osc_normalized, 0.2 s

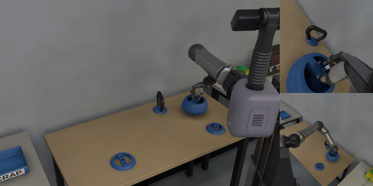R 152 -588 884, 9 9 -99, 75 -66 0, 31, tips 13 17 105, 18 61 106, 3 61 105, -11 62 103. Base. Camera 503 1086 1899, 0 -86 -51, -100 0 1

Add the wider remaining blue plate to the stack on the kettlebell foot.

[0.060, 0.068, 0.177, 0.001, 0.001, 0.041, 0.22, 0.000, 0.000, 0.000, 0.000, 0.000, 0.000, 0.000, 0.000, 0.000, 0.000, 0.000, 0.000, 0.000, 0.000, 0.000]
